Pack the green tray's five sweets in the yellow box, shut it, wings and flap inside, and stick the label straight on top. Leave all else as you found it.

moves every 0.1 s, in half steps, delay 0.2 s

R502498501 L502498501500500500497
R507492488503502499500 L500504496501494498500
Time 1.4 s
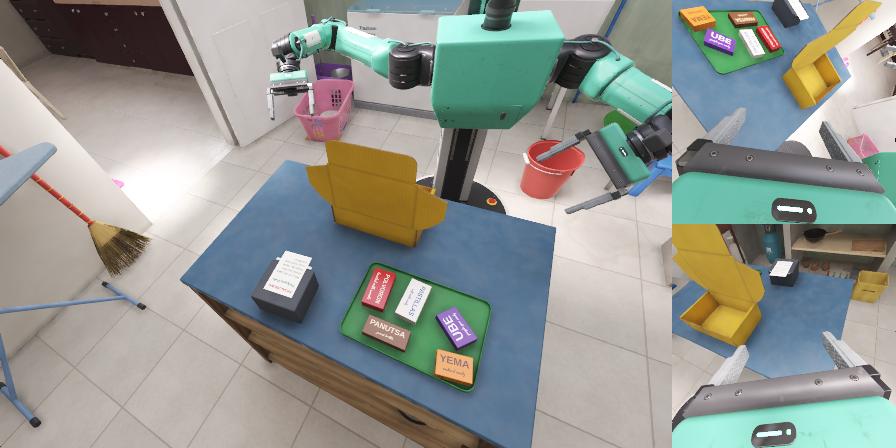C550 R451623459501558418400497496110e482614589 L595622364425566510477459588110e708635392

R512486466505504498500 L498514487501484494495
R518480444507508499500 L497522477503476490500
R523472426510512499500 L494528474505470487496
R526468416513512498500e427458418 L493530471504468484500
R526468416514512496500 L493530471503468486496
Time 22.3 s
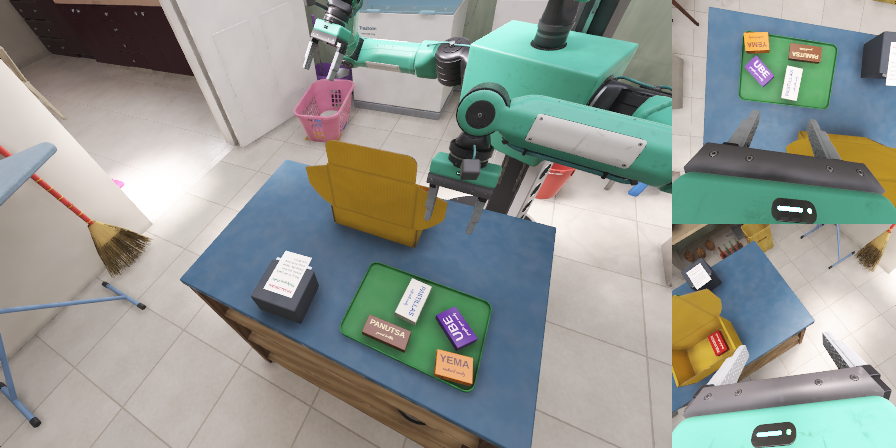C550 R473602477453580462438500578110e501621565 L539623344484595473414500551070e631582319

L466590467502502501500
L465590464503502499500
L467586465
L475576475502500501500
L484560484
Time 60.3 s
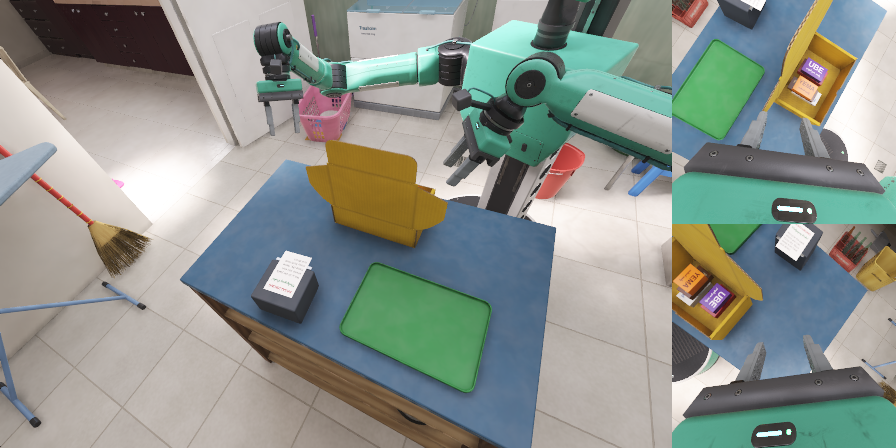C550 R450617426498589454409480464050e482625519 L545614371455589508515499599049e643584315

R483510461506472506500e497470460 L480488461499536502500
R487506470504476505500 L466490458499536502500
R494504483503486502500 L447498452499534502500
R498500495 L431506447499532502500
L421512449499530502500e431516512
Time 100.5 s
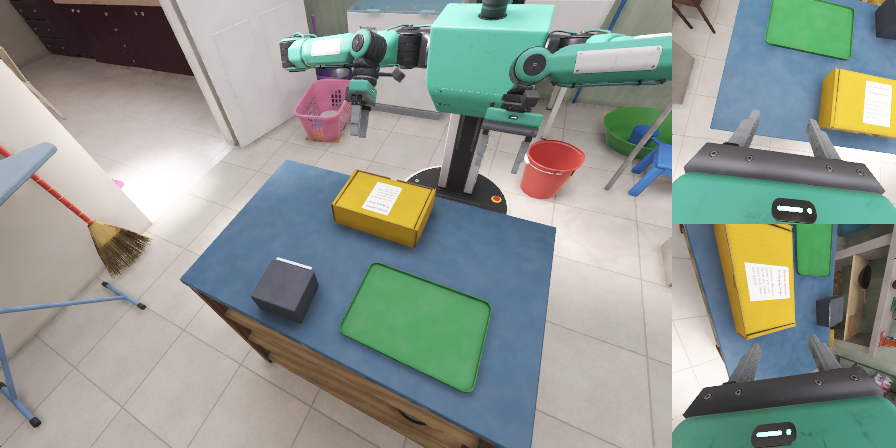C550 R499624428479579442474438426070e453604529 L578631390475585453412499547070e683580395

hold
hold
hold
L503498504
hold
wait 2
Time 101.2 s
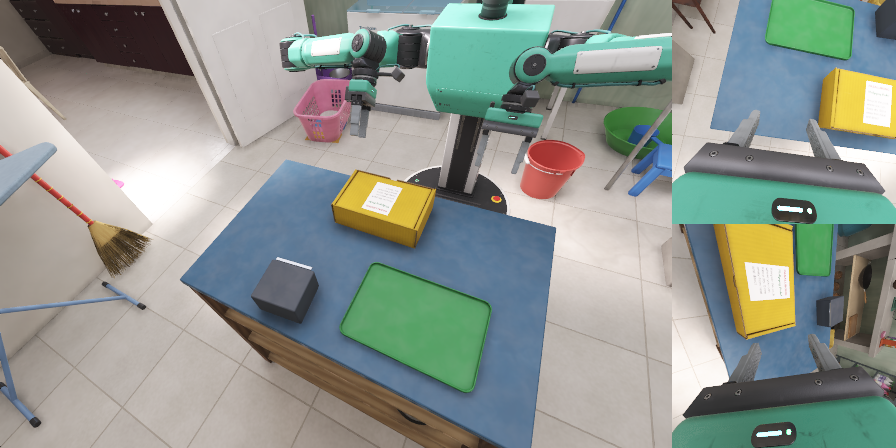C550 R499624428479579442474438426070e453604529 L578631390475585453412499547070e683580395

hold
hold
hold
hold
hold
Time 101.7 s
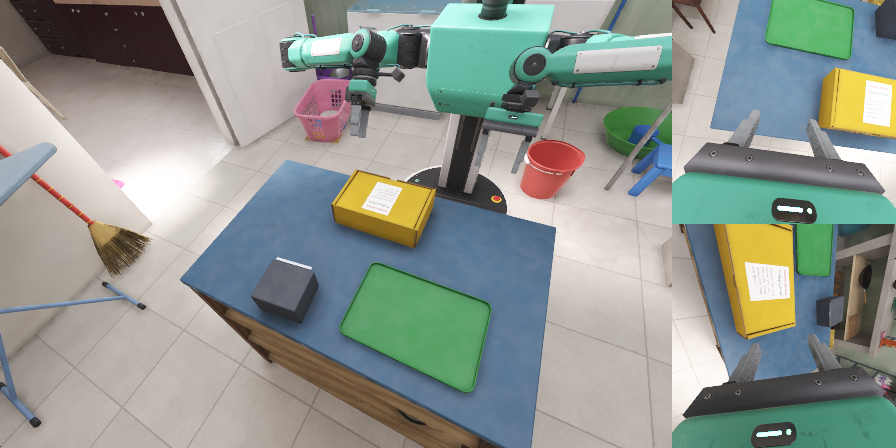C550 R499625428479579442474438426070e453604529 L578631390475585453412499547070e683580395

hold
hold
hold
hold
hold
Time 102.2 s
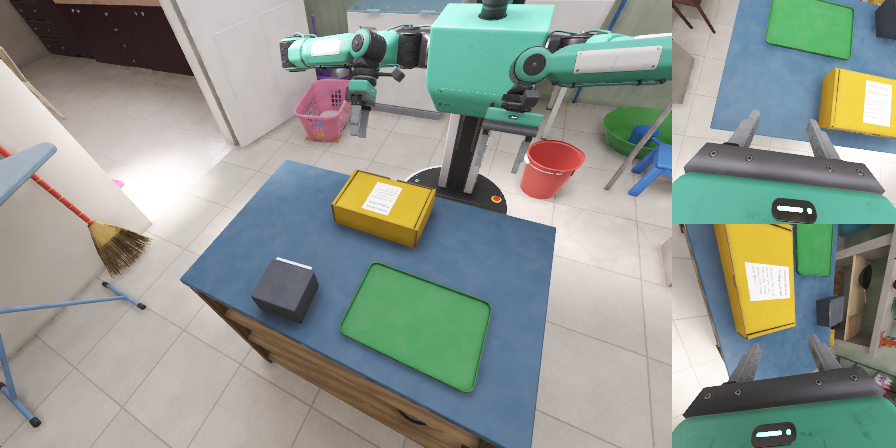C550 R499625428479579442474438426070e453604529 L578631390475585453412499547070e683580395

done
